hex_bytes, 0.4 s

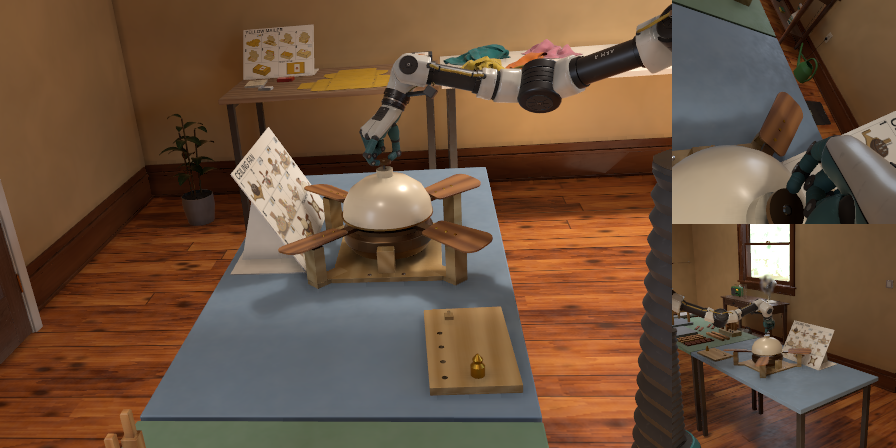R 68 527 1638, 1 100 2, -79 2 -61, 16, tips 17 26 107, 17 70 107, 6 45 63, -10 43 56, -22 42 51. Base. Camera 1524, -4 38 92, 100 9 0

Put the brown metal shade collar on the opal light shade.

80480C888800800800FC0800800800800800800800800800800800800800800800800800800
